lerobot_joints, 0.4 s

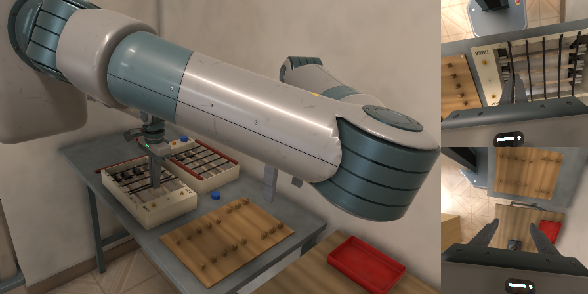R joints 63 72 -70 128 80 -91 -35, 444 -382 300, 0 0 -100, 100 0 0, 88. L joints 42 32 -83 118 -133 92 83, 391 103 74, -2 0 -100, 0 100 0, 5. Torso joints 919. Base. Camera -103 -767 725, 60 66 -45, 76 -65 5
{"right_j1.pos": 62.7, "right_j2.pos": 71.8, "right_j3.pos": -69.5, "right_j4.pos": 128.3, "right_j5.pos": 79.9, "right_j6.pos": -90.7, "right_j7.pos": -35.0, "right_grip.pos": 69, "left_j1.pos": 42.3, "left_j2.pos": 31.7, "left_j3.pos": -83.1, "left_j4.pos": 118.3, "left_j5.pos": -133.4, "left_j6.pos": 91.7, "left_j7.pos": 83.3, "left_grip.pos": 4, "t1.pos": 919.1, "forward.pos": 0.0, "left.pos": 0.0, "turn_left.pos": 0.0}

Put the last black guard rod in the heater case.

{"right_j1.pos": 62.7, "right_j2.pos": 71.8, "right_j3.pos": -69.5, "right_j4.pos": 128.3, "right_j5.pos": 79.9, "right_j6.pos": -90.7, "right_j7.pos": -35.0, "right_grip.pos": 69, "left_j1.pos": 41.6, "left_j2.pos": 31.6, "left_j3.pos": -83.5, "left_j4.pos": 116.7, "left_j5.pos": -134.4, "left_j6.pos": 90.3, "left_j7.pos": 82.4, "left_grip.pos": 0, "t1.pos": 919.1, "forward.pos": 0.0, "left.pos": 0.1, "turn_left.pos": 0.0}
